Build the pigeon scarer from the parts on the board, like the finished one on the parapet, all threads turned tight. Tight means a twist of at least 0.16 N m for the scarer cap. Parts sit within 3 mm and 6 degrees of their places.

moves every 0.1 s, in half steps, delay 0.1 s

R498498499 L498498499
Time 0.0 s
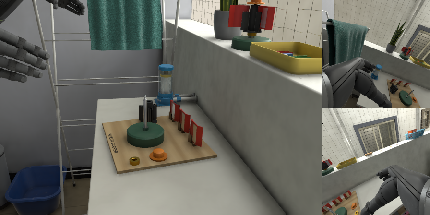C522 R448522354546553571584499447081t513490603i518589604m503590605r489590602l476588586e359540294 L419513516551551431422495438081t513510603i518411604m503411605r489410602l476412586e317535539

B500500501
B501500503
B502500506
R498500499 L498500499 B503500509
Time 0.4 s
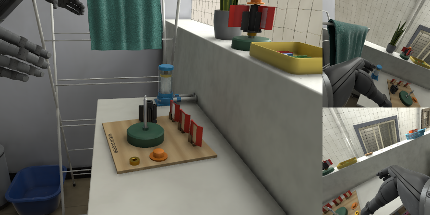C522 R449521355545553571585499447081t513490603i518589604m503590605r489590602l476588586e360539294 L418512516552551431422495438081t513510603i518411604m503411605r489410602l476412586e317535539

B504500512
B505500514
B506500515
B506500516
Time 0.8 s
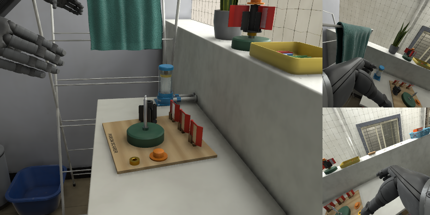C522 R453522360543553573587499450081t513490603i518589604m503590605r489590602l476588586e366540295 L416513520554551433425495435081t513510603i518411604m503411605r489410602l476412586e314535539

B506500516
B505500516
B505500515
B505500514
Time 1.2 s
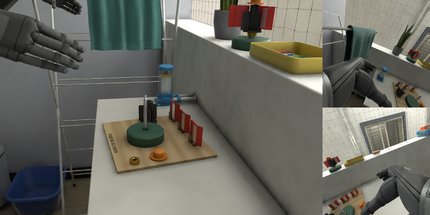C522 R458522367539553575589499455081t513490603i518589604m503590605r489590602l476588586e375540298 L413513525558551436428495431081t513510603i518411604m503411605r489410602l476412586e310535539

B504500511
B503500509
B502500506
hold
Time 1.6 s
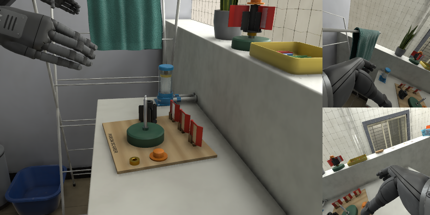C522 R461522371536553576591499457081t513490603i518589604m503590605r489590602l476588586e380540300 L411513528559551438430495429081t513510603i518411604m503411605r489410602l476412586e308535538

B500500501
B501500502
B501500504
B502500505
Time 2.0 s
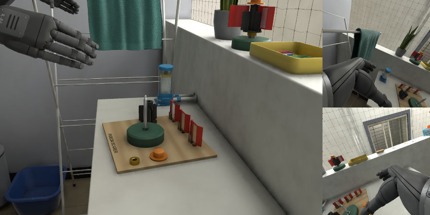C522 R461522372536553576591499458081t513490603i518589604m503590605r489590602l476588586e381540300 L411512528560551438430495428081t513510603i518411604m503411605r489410602l476412586e307535538

B502500506
B503500507
B503500508
B503500508
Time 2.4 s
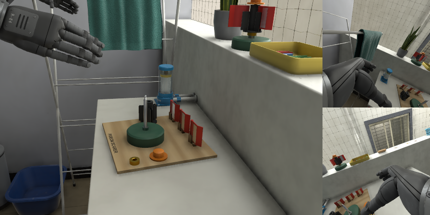C522 R463522375535553577592499460081t513490603i518589604m503590605r489590602l476588586e383540302 L410513530561551439432495427081t513510603i518411604m503411605r489410602l476412586e306535538

B503500508
B502500507
B502500507
B502500506
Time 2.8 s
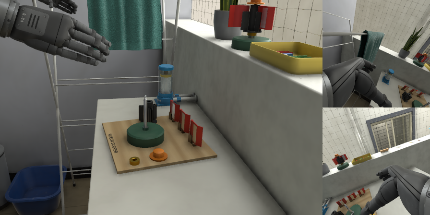C522 R465522378533554578592499462081t513490603i518589604m503590605r489590602l476588586e387540303 L408513532562551441433495426081t513510603i518411604m503411605r489410602l476412586e304535538

B502500504
B501500502
hold
hold
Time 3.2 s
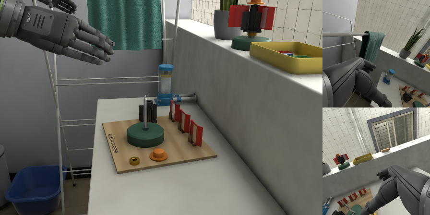C522 R466522379532553578593499463081t513490603i518589604m503590605r489590602l476588586e389540304 L408513533563551441434495425081t513510603i518411604m503411605r489410602l476412586e303535538

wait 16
Rm500499500
Ri498500500m500484499r500491501l500498501
Ri496500500m500463488r500464495l502480506
Ri496500500m501453468r502447473l505455497
Ri497500500m502465463r502457456l506449473
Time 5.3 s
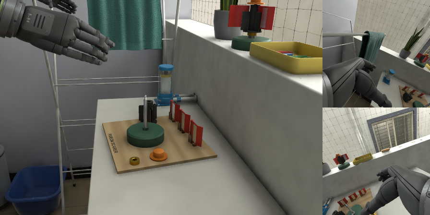C522 R466522379532553578593499463073t513490603i515589604m503561599r489565601l478575591e389540304 L408513533563551441434495425081t513510603i518411604m503411605r489410602l476412586e303535538

Rm501485474r502481463l503469461
Rl502490471
Rm500499495
Rm500500496r500500496l501500495
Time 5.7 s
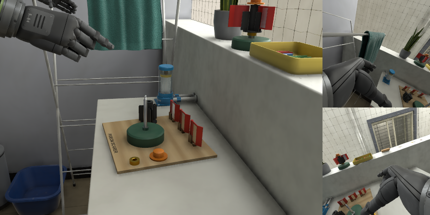C522 R466522379532553578593499463061t513489603i513589604m505537567r491533559l482533555e389540304 L408513533563551441434495425081t513510603i518411604m503411605r489410602l476412586e303535538

R504510511494492499500t500506501i500495501
R514528527483478499500t500511501i500489501
R528552544470462499500t500508501i500492501l500500499
R537570557461448499500t500505500i500494500
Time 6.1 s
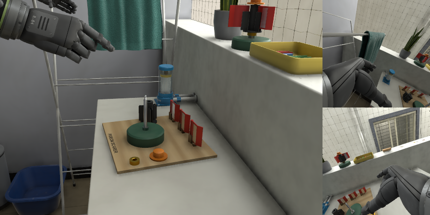C522 R467525382526558577595497470049t513497604i513580605m505537563r491533556l482533550e392536303 L407513533563551441434495425081t513510603i518411604m503411605r489410602l476412586e303535538

R544580565455440496500t500501500i500498500
R547586569453438497500t500514501i500485501m500500498r500501499l500500499
R549588570451438497500t500503500i500498500m501500500r500501500l500501500
R549588570451438497500t500510500i500490500m500500499r500500499l500500499e621316575
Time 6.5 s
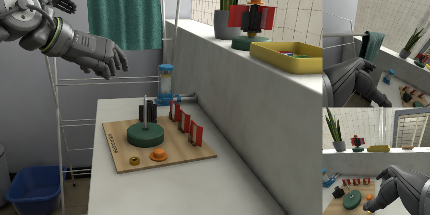C522 R474540393501576564600493506036t513505605i513571606m505537562r491534555l482533550e407512305 L407512533563551442434495425081t513510603i518411604m503411605r489410602l476412586e303535538

R546584566453440496500t500496499i500506499m500500501r500500501l501500500
R542578566457444497500
R532558555468456498500l500500501 L497500501
R517532535t500498500
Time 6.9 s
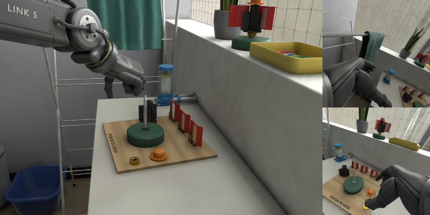C522 R482555402484591539591498541039t513504604i513575605m505537563r492534556l483533550e425491322 L407512533563551442434495425081t513510603i518411604m503411605r489410602l476412586e303535538

hold
hold
hold
hold
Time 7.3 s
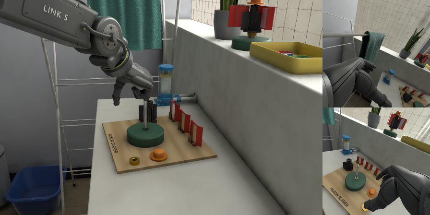C522 R484557405482593533588500548041t513503604i513576605m505537563r492534556l482533550e428490325 L407513533563551442434495425081t513510603i518411604m503411605r489410602l476412586e303535538

hold
hold
R495498502
hold
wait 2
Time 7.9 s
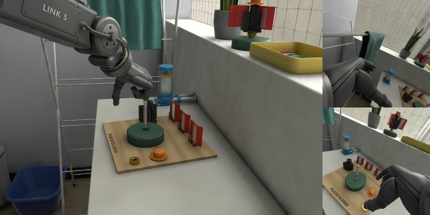C522 R483557405482593533588500548041t513503605i513576605m505537563r492534556l482533550e428490325 L407513533563551442434495425081t513510603i518411604m503411605r489410602l476412586e303535538

L500500480
L502500459
L504500440
L506498432
L506498436
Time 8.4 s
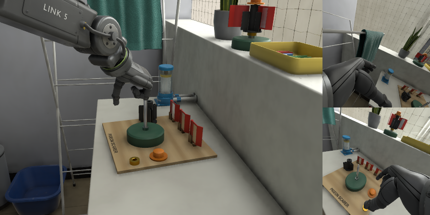C522 R483557406482593533588500548041t513503605i513576605m505537563r492534556l482533550e428490324 L408513526563551442435495425081t513510603i518411604m503411605r489410602l476412586e303534538

L503498446
R498498499 L501498465
hold
L498498495
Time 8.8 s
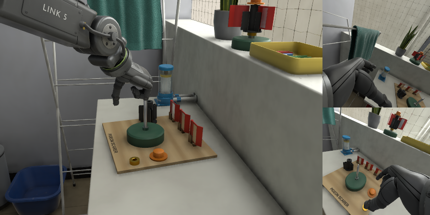C522 R483557405482593533588500548041t513503605i513576605m505537563r492534556l482533550e427490324 L409513518563551442435495425081t513510603i518411604m503411605r489410602l476412586e304531539

hold
hold
hold
hold
L496498498
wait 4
R501496494
R506492478499504497500
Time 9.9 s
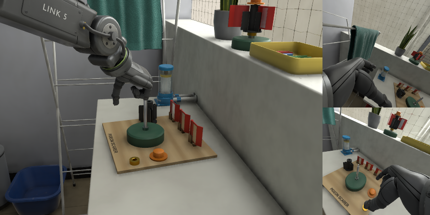C522 R483557406482593533588500548041t513503605i513576605m505537563r492534556l482533550e427490324 L409513518563551441434495425081t513510603i518411604m503411605r489410602l476412586e304531539

R512488457495508496500
R519482432494512493500e469500468
R520480410494518493500e461502461
R521478395494522493500e452512453
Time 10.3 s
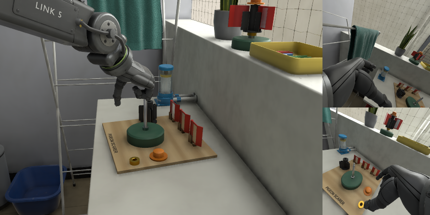C522 R486555398486594532590499543041t513503605i513576605m505537563r492534556l482533550e423491319 L409513518563551441434495425081t513510603i518411604m503411605r489410602l476412586e304532539

R516484386494524495500e442526444
R510492385496524498500e441544443
R503504395500522500500e446558450
R496516416503518504500e452574457
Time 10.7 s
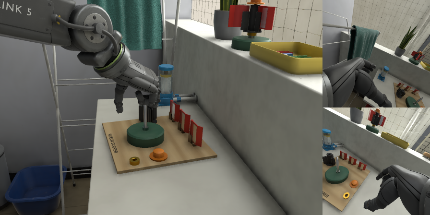C522 R489553378493595531595497530041t513503605i513576605m505537563r492534556l482533550e412498309 L409513518563551441434495425081t513510603i518411604m503411605r489410602l476412586e304532539

R491528445505514504500e465590470
R487536481507508508500e481598484
R486540516509500509500e497602501 Le504500502
R488536549507492508500e515602516
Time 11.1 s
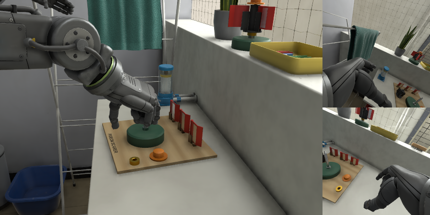C522 R488558370493593536597499523041t513503605i513576605m505537563r492534556l482533550e408514305 L409513517563551441434495425081t513510603i518411604m503411605r489410602l476412586e304532539

R491524580506484505500e535596534
R490516600505478504500e548584547
R491504608502474501500e553564552
R491494608501474498500e556546555
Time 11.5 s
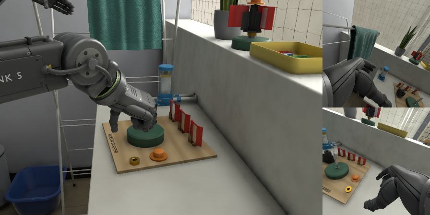C522 R486562383485591538595502532041t513503605i513576605m505537563r492534556l482533550e414529312 L409513517563551442434495425081t513510603i518411604m503411605r489410602l476412586e304532539

R490486600497476496500e554532554
R491482584497480496500e548522549
R492482567498484495500e537514539
R494486546498488495500e525508527
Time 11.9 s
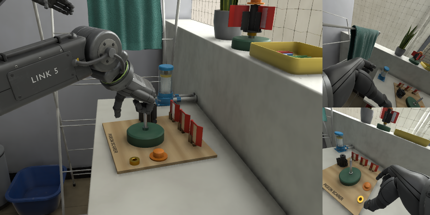C522 R485561398482592535590501543041t513503605i513576605m505537563r492534556l482533550e421533318 L409513518563551442434495425081t513510603i518411604m503411605r489410602l476412586e304532539

R495492524
hold
hold
hold
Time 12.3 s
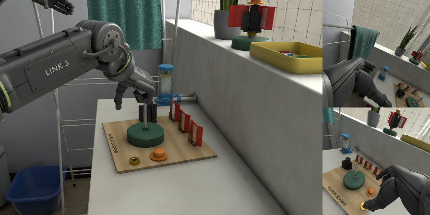C522 R485559404482593533588500548041t513503605i513576605m505537563r492534556l482533550e424534322 L409513518563551441434495425081t513510603i518411604m503411605r489410602l476412586e304532539

hold
hold
hold
R499500497
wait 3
R496522498t500503500i500495500
R496548498t500509500i500490500
